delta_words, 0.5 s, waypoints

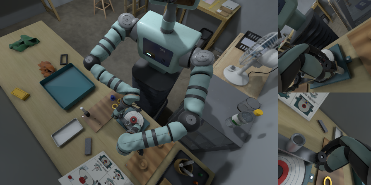R -84 759 241, 0 100 0, -87 0 -49, 26, tips 14 20 105, 18 59 105, 3 58 105. L 22 759 144, 0 100 0, -40 0 -92, 25, tips 15 -18 105, 18 -57 105, 3 -56 105. Base. Camera 850, 4 88 47, 100 -5 0

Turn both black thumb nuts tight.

R right 0 ccw 34 open 16t500492500i500508500m500508500 L away 1 ccw 34 open 17t498508499i500492500m500490500 B500500500
